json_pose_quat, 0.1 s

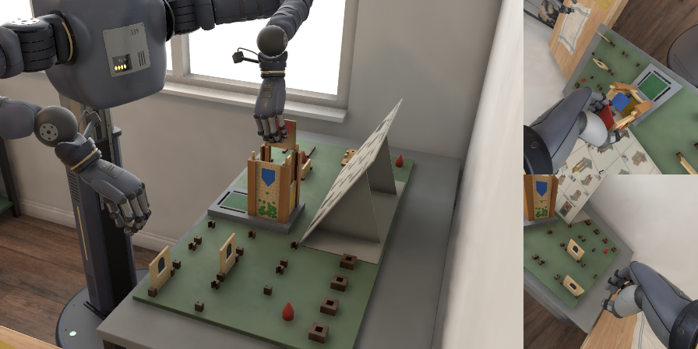R 480 -300 214, 0 0 -100, 86 50 0, 17, tips 15 31 125, 21 63 125, 4 62 126, -13 63 121, -28 65 109. L 467 167 243, 14 39 -91, -23 91 35, 33, tips 15 -22 124, 21 -71 125, 4 -68 124, -12 -74 122, -27 -69 109. Base. Camera 1214 -785 784, -56 68 -48, 76 65 2
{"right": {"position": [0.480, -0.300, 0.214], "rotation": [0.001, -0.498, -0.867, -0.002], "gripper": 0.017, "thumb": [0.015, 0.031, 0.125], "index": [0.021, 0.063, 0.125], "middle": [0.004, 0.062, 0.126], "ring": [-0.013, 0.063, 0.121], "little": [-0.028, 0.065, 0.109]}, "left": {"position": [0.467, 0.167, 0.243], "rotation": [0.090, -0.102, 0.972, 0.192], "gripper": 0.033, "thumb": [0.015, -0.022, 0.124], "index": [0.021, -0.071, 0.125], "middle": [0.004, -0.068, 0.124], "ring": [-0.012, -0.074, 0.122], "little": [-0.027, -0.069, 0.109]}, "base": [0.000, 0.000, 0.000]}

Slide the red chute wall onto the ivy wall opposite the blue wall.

{"right": {"position": [0.481, -0.300, 0.214], "middle": [0.004, 0.062, 0.125], "ring": [-0.013, 0.062, 0.121]}, "left": {"position": [0.467, 0.167, 0.241], "gripper": 0.018, "thumb": [0.015, -0.032, 0.122], "index": [0.021, -0.063, 0.124], "ring": [-0.012, -0.070, 0.121]}}
